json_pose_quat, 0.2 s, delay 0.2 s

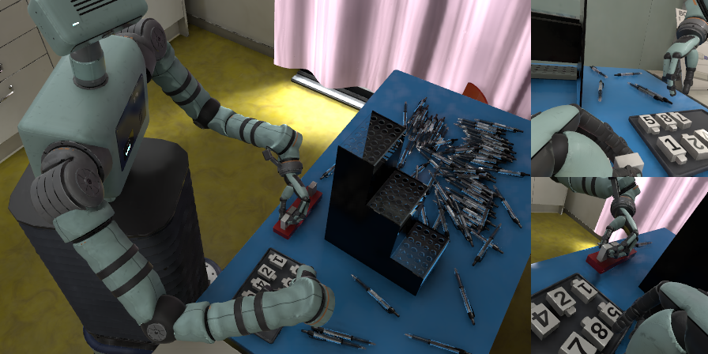R 489 -228 69, -29 8 -95, 28 96 0, 15, tips 13 20 104, 13 59 105, 6 36 62. L 453 -25 48, -35 -72 -60, -90 44 0, 8, tips 14 -28 104, 17 -48 105, 5 -49 105. Base. Camera 506 -769 1081, -9 64 -76, 99 13 -1
{"right": {"position": [0.489, -0.228, 0.069], "rotation": [0.151, -0.138, -0.979, -0.020], "gripper": 0.015, "thumb": [0.013, 0.020, 0.104], "index": [0.013, 0.059, 0.105], "middle": [0.006, 0.036, 0.062]}, "left": {"position": [0.453, -0.025, 0.048], "rotation": [0.379, 0.474, -0.759, 0.239], "gripper": 0.008, "thumb": [0.014, -0.028, 0.104], "index": [0.017, -0.048, 0.105], "middle": [0.005, -0.049, 0.105]}, "base": [0.000, 0.000, 0.000]}

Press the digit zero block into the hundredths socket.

{"right": {"position": [0.479, -0.224, 0.045], "rotation": [0.152, -0.151, -0.977, 0.020], "index": [0.012, 0.058, 0.105], "middle": [0.005, 0.037, 0.063]}, "left": {"position": [0.454, -0.024, 0.052], "rotation": [0.379, 0.474, -0.758, 0.239], "gripper": 0.000, "thumb": [0.014, -0.027, 0.104], "index": [0.018, -0.049, 0.105], "middle": [0.006, -0.049, 0.105]}}
